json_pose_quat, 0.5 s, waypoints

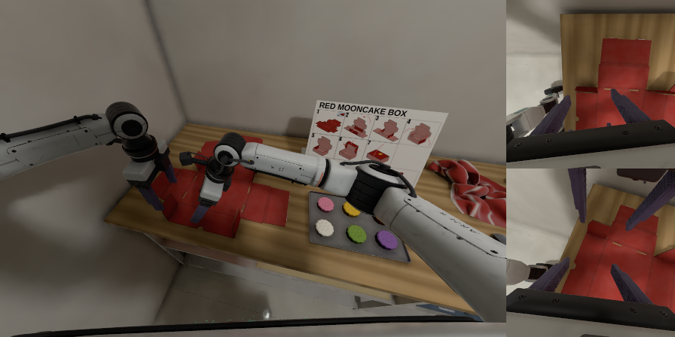R 433 161 875, -1 47 -88, 100 -5 -4, 98. L 460 266 904, -2 7 -100, 100 -9 -2, 95. Base. Head -2 48. Camera 149 -2 1356, 67 -2 -74, -3 -100 0
{"right": {"position": [0.433, 0.161, 0.875], "rotation": [0.180, -0.707, -0.664, -0.164], "gripper": 0.098}, "left": {"position": [0.460, 0.266, 0.904], "rotation": [0.030, -0.737, -0.675, -0.016], "gripper": 0.095}, "base": [0.000, 0.000, 0.000], "head": [-0.031, 0.839]}

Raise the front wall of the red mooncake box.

{"right": {"position": [0.435, 0.174, 0.871], "rotation": [0.200, -0.751, -0.605, -0.171]}, "left": {"position": [0.460, 0.269, 0.903], "rotation": [0.023, -0.788, -0.615, -0.027]}}
